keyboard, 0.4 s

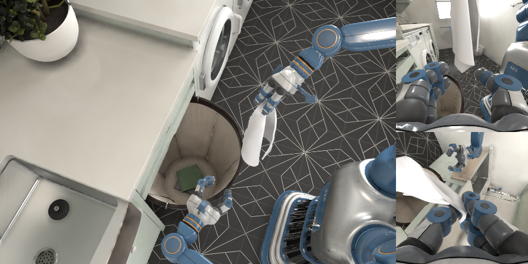R 158 766 443, -66 57 -49, -46 -82 -33, 0, tips 0 -7 117, 18 8 120, -21 5 118. L 25 977 263, 59 9 81, 81 0 -59, 40, tips 0 32 116, 15 -30 117, -15 -30 117. Camera 1898, -3 90 43, 100 4 0

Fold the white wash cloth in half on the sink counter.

-
